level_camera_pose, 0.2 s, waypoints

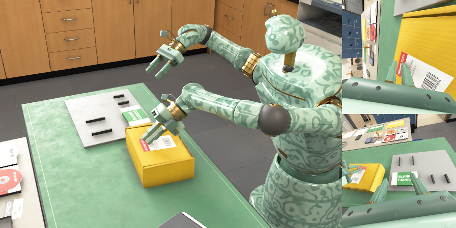R -66 616 1399, -67 58 -47, -57 0 82, 60. L -77 721 1087, -73 65 -23, 62 76 19, 13. Base. Camera 1582, 0 50 87, 100 0 0
R484654600433558453443500582060 L481680522427565477562576519013 B500500500

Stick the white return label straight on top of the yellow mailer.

R483654600433558453443500582060 L481682521428565477562576519014
